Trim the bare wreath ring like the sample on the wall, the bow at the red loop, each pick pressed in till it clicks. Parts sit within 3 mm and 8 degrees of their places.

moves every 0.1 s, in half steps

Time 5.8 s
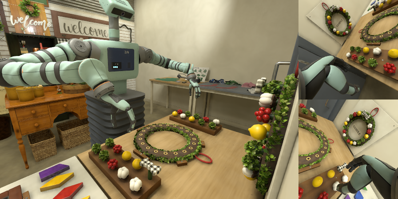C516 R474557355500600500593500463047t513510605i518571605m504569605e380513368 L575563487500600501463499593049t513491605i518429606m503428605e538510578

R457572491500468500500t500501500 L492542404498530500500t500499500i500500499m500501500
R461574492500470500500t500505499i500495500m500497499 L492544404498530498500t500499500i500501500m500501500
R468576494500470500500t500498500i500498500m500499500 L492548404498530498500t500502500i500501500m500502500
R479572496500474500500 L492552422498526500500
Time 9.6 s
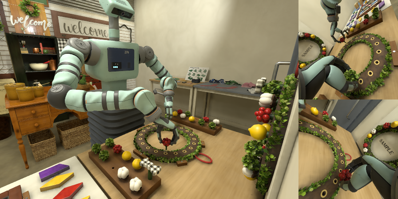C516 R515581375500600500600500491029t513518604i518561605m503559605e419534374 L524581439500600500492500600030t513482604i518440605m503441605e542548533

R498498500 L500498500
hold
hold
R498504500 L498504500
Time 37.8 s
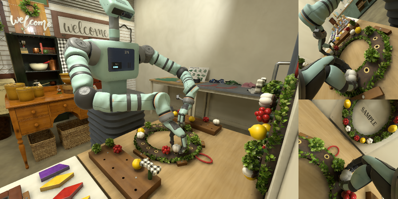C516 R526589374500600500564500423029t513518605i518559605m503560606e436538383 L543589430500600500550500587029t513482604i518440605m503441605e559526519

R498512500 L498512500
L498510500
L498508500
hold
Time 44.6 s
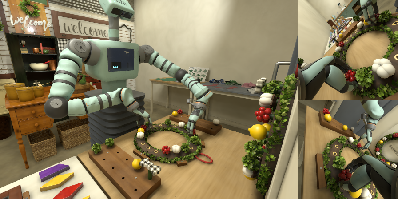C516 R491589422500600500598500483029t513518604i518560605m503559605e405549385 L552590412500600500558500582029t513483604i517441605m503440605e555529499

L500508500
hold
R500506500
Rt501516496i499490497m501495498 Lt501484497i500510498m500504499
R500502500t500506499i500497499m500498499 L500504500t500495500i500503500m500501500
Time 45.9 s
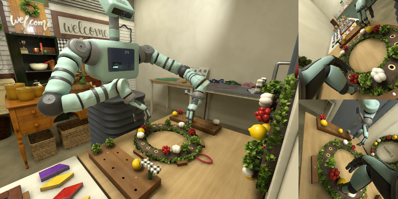C516 R486577417500600500599500484044t513511604i518567605m503567605e403544380 L551576420501600500552500586043t513489604i518433605m503433605e560522508

R439482443 L480484600500480502500
R434492438500496500500 L478494609500478502500
R433496436500494500500 L478498609500478502500
R433498436m501500500 L480498608500478502500
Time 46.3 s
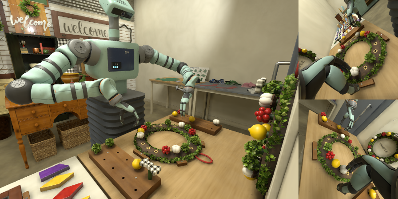C516 R472575403500600500599500487044t513511604i518567605m503567605e384530374 L546575443500600499537500593044t513489604i518433605m503433605e562518533

R433500436498496500500 L480500608500478502500
R433502436498496500500 L480500608500478500500
R436506440500496502500 L479504606502480500500
R449520451 L481520586502484502500
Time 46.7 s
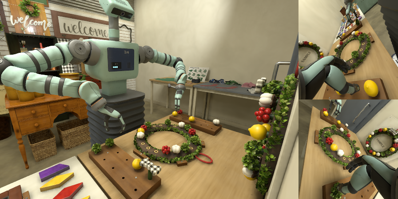C516 R458577389500600500600500490044t513511604i518567605m504567605e368512374 L542577466501600500521500598044t513489604i518433605m503433605e557509555

R464534467500498500500 L486536562500488502500
R482540483 L494542532
R495540495 L498542511
R500532500 L500532500
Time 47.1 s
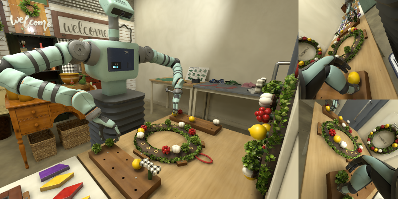C516 R455586386500600500600500491044t513511604i518567605m504567605e365512376 L541586472500600500518501598044t513489604i518433605m503433605e553510561

R500520502 L500520500
R498510502 L498508502
L498500502
hold
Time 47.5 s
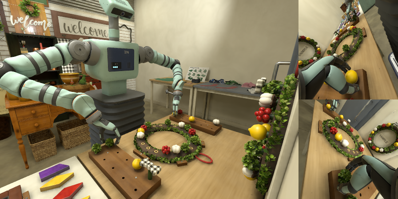C516 R455588386500600500600500491044t513511604i518567605m504567605e365515376 L541588472500600500518500598044t513489604i518433605m503433605e552512560

L498498500
Rt500503500i500497500m500498500 Lt500497500i500502500m500502500
Rt500505500i500495500m500495500 L498498500t500494500i500505500m500504500
R498500500t500505500 L498500500
Rt500505500i500495500m500495500 Lt500495500i500505500m500504501
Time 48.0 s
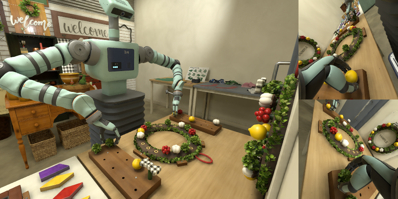C516 R455588386500600500600500491036t513514604i518563605m504563605e365515376 L541589472500600500518500598036t513485605i518437605m503436605e552513560

R498498502t500504500i500495500m500495500 L498498502t500496500i500504500m500504501
Rt500504500m500495500 Lt500499500i500502500m500504500
R500494502t500499500i500501500m500495500 L498494502i500500501m500501500
R500472500t500507499i500496499m500499499 L498472500t500492498i500504499m501502499
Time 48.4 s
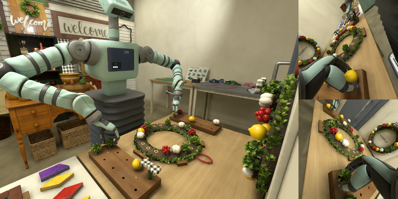C516 R455588386500600500600500491032t513515605i518561605m504559605e365515376 L541588472500600500518500598033t513484605i518438605m503439606e552513560

R500448500t501515497i499491498m500497498 L500448498t501484497i500510498m501505499
R511432504t501519496i499489498m500496498 L498432488t502479495i500513497m500507498
R528426506 L492426473i499512497m500507498
R555442511t501519495i500488497m500494498 L488442445t502479494i499513496m500508497
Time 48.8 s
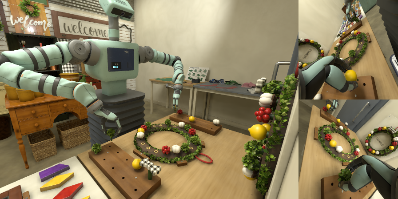C516 R458575386500600500600500491030t513517604i517560605m504560605e367507373 L540575469500600500518500598030t513481604i518440605m503439605e555506559

R581466516m500494499 L485466419
R595484515i500487497 L484484405i499513497
R597494514t502519495 L484496403
R592508518t502520495i499486497m500493498 L483508408
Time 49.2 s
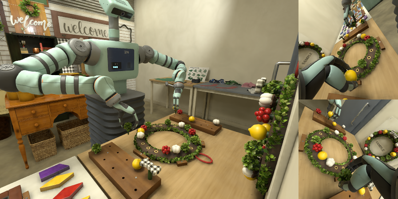C516 R477571389499600500600501491029t513518604i518560605m503560605e385519368 L537571449500600500518500598029t513481604i518440605m503439605e560517542

R581522518 L483522418
R556536513 L485534446
R526542509 L490542473
R507528505 L494530491
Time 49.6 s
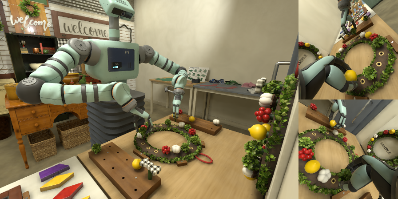C516 R491579392499600500600501491029t513518604i518560606m503559605e398529370 L535579436500600500518500598029t513481604i517439605m503439605e558527529

R500512502 L496512501
hold
hold
hold
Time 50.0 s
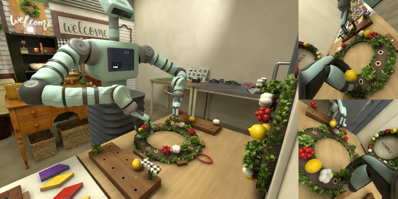C516 R491581392500600500600500491029t513518604i518560606m503559605e398530371 L534581436500600500518500598029t513481604i517439605m503439605e558528529

R498506500 L498508502
R498516500 L497518505
R498522502 L497522505
R498526502 L498524502
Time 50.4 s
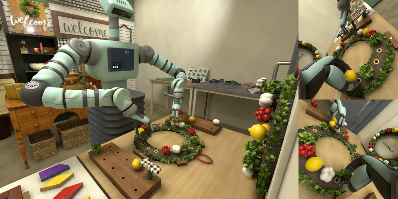C516 R491584392500600500600500491029t513518604i518560606m503559605e398532372 L534584436500600500518500598029t513481604i517439605m503439605e557530530

R498526502 L498524500
R498522502 L498522500
R498516500 L500518502
R498512500 L498514502
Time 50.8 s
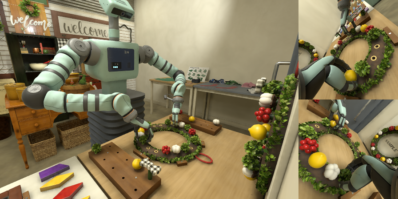C516 R491589392500600500600500491029t512517604i518560606m503559605e397534373 L534589436500600499518501598029t513481604i517440605m503439605e555532530

R500510502
hold
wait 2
Rt501511498i500494499m500497499 L498506500t501489498i500507499m500504500
R500502500t500501500i500500501m500500501 L498502500t500499500i500500501m500500501
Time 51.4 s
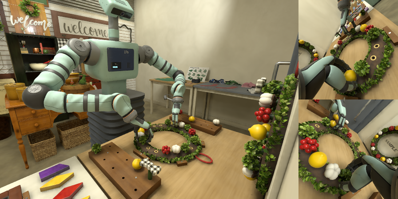C516 R491589392500600500600500491029t512517604i517559605m503558605e398534373 L534590436500600499518501598030t513482604i517440605m503440605e555533529

R500500500t500499500i500501500m500501500 L498500500t500501500i500499500m500499500
R498498502t500499500i500502500m500502500 L498498500t500501500i500498500m500498500
R498482502t500499500i500502500m500503500 L498482502t500501499i500498499m500498499
R498458500t500498500i500503500m500503500 L498458502t500502500i500497500m500497500
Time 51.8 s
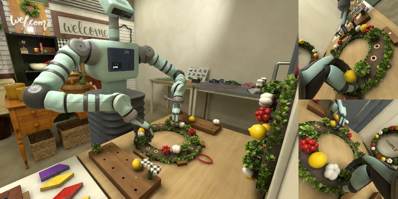C516 R491588392500600500600500491034t512514605i518561606m503560605e398534373 L534588436500600500518500598034t513484604i517438605m503438605e556532530

R483440497500494500500t501495500i500506500m500507500 L503442516500494500500t500506500i500495500m500495500
R459436488500486500500t501496500 L513436540500486500500
R432450479500478500500t501498500 L522448567500478500500t500503500m501497500
R410472472500470500500 L531472588500472500500
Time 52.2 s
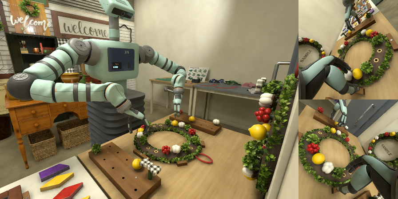C516 R483577389500600500600500501044t513510605i518567606m503567605e389522368 L537577444500600500508500600044t512489604i517433605m503433605e558524539

R397490466500468500500t500501500 L535490599500468500500
R395496465500466500500 L536498603502466500500
R394498463502466502500 L538500602502468500500
R394502461502468502500 L540502602500468500500
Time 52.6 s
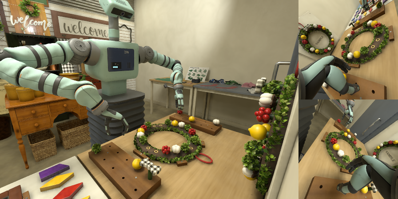C516 R460575382500600500597500526044t513511605i518567606m503567605e372502369 L545576467500600500483500599044t512489604i517433605m504432605e553512560

R407512466500472500500 L533512591500472500500
R427528474500478500500 L525528570502478500500
R454540483500486500500 L515540544502486500500
R478544490 L506544519
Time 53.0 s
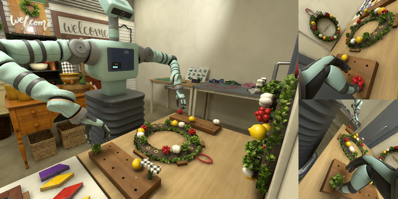C516 R444581376501600500591499542043t513511605i518567606m503567605e365497373 L551581482500600500467500594044t512489604i517433605m504432605e547505570

R493538497 L501538506
R500526500 L500526502
R500514502 L500514500
R498504502 L498504500
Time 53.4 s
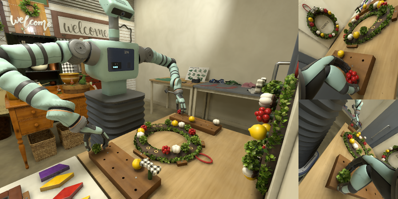C516 R444588375500600500591500542043t513511605i518567606m503567605e365502373 L552588483500600500466500594044t512489604i517433605m504432605e545510570

hold
hold
hold
Rt500505500i500495500m501495500 Lt500494500i500505500m500505500
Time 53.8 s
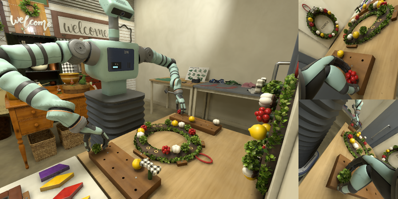C516 R444588375500600500591500542043t513511605i518567606m503567605e365502373 L551588483500600500466500594044t513489604i517433605m504432605e545511570

R500500502 L500500500
Rt500505500i500494500m500495500 Li500505500
Rt500505500i500493500m500495500 L498500502t500496500i500505500m500505500
R498498500i500493500m500495500 L498498502t500496500i500505500
